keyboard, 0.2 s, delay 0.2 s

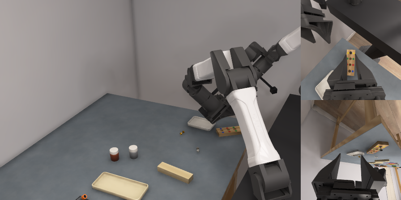R 335 630 1202, -69 72 -9, 13 0 -99, 60. L 286 600 1074, 64 75 17, 26 -1 -97, 24. Camera 703, -2 45 89, 100 5 0

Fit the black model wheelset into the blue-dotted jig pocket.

L> d12 f16 w3 e1
